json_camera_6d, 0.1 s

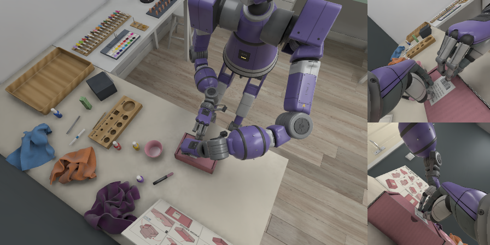R 68 72 905, -34 92 20, -15 15 -98, 6, tips 15 36 125, 23 57 125, 6 57 126, -10 40 66. L 32 130 888, 1 48 88, 89 40 -22, 14, tips 14 -32 124, 24 -61 125, 6 -61 125, -10 -40 66. Base. Camera 1700, -2 -48 -88
{"right": {"position": [0.068, 0.072, 0.905], "rotation": [0.926, 0.367, -0.089, -0.154, 0.153, -0.976], "gripper": 0.006, "thumb": [0.015, 0.036, 0.125], "index": [0.023, 0.057, 0.125], "middle": [0.006, 0.057, 0.126], "ring": [-0.010, 0.040, 0.066]}, "left": {"position": [0.032, 0.130, 0.888], "rotation": [0.454, -0.784, 0.424, 0.891, 0.396, -0.221], "gripper": 0.014, "thumb": [0.014, -0.032, 0.124], "index": [0.024, -0.061, 0.125], "middle": [0.006, -0.061, 0.125], "ring": [-0.010, -0.040, 0.066]}, "base": [0.000, 0.000, 0.000]}

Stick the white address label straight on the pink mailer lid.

{"right": {"position": [0.068, 0.072, 0.905], "rotation": [0.926, 0.367, -0.089, -0.155, 0.153, -0.976], "gripper": 0.005, "thumb": [0.015, 0.036, 0.125], "index": [0.023, 0.057, 0.125], "middle": [0.006, 0.058, 0.125], "ring": [-0.010, 0.040, 0.066]}, "left": {"position": [0.035, 0.134, 0.892], "rotation": [0.452, -0.787, 0.420, 0.892, 0.391, -0.227], "gripper": 0.014, "thumb": [0.015, -0.033, 0.124], "index": [0.024, -0.061, 0.125], "middle": [0.006, -0.062, 0.126], "ring": [-0.010, -0.040, 0.066]}, "base": [0.000, 0.000, 0.000]}
